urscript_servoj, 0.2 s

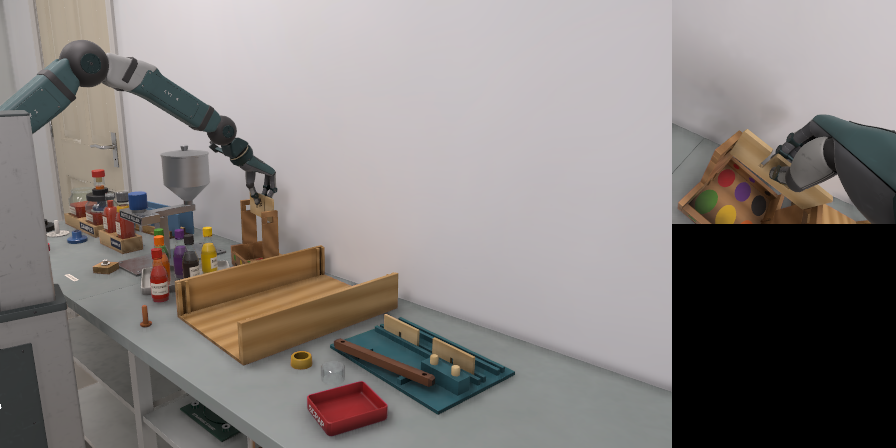R joints 84 42 81 18 9, 154 -688 203, 9 -2 -100, -2 -100 2, 1, tips 15 37 124, 24 53 125, 6 53 125. Torso joints 642. Base. Camera -1273 -26 555, 81 -52 -26, -54 -84 0
servoj([1.4643, 0.7414, 1.4102, 0.3221, 0.1535])
rq_move(252)
set_thumb([0.015, 0.037, 0.124])
set_index([0.024, 0.053, 0.125])
set_middle([0.006, 0.053, 0.125])
set_torso([0.642])
set_base([0.000, 0.000, 0.0000])

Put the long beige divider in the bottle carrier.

servoj([1.4646, 0.7473, 1.4321, 0.2943, 0.1530])
rq_move(255)
set_thumb([0.017, 0.053, 0.118])
set_index([0.022, 0.046, 0.122])
set_middle([0.006, 0.046, 0.121])
set_base([0.000, 0.000, 0.0003])
